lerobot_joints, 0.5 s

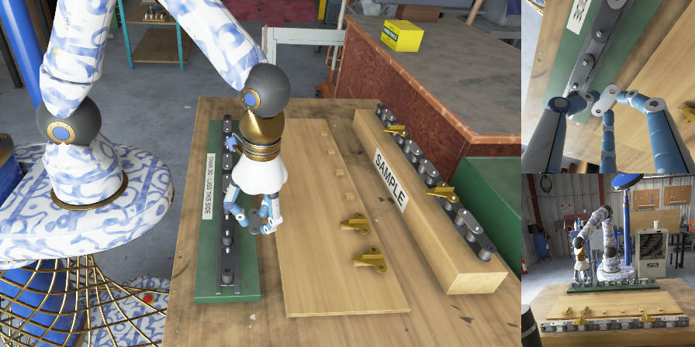R joints -4 17 -33 113 12 52 -37, 424 -167 76, 1 0 -100, 100 2 1, 27, tips 0 -22 147, 18 12 146, -18 11 147. Torso joints 503. Base. Camera 381 -628 533, 7 79 -60, 100 -5 5
{"j1.pos": -3.7, "j2.pos": 17.3, "j3.pos": -33.3, "j4.pos": 113.3, "j5.pos": 12.5, "j6.pos": 52.4, "j7.pos": -36.9, "grip.pos": 19, "thumb_x.pos": 0.0, "thumb_y.pos": -22.4, "thumb_z.pos": 147.4, "index_x.pos": 18.1, "index_y.pos": 11.6, "index_z.pos": 146.4, "middle_x.pos": -18.0, "middle_y.pos": 11.1, "middle_z.pos": 146.7, "t1.pos": 503.0, "forward.pos": 0.0, "left.pos": 0.0, "turn_left.pos": 0.0}

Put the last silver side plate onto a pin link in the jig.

{"j1.pos": 0.5, "j2.pos": 14.2, "j3.pos": -35.3, "j4.pos": 119.3, "j5.pos": 10.8, "j6.pos": 49.6, "j7.pos": -42.8, "grip.pos": 9, "thumb_x.pos": 0.0, "thumb_y.pos": -15.9, "thumb_z.pos": 145.2, "index_x.pos": 16.2, "index_y.pos": 7.8, "index_z.pos": 145.4, "middle_x.pos": -16.9, "middle_y.pos": 7.1, "middle_z.pos": 145.8, "t1.pos": 503.0, "forward.pos": 0.1, "left.pos": -0.1, "turn_left.pos": 0.0}
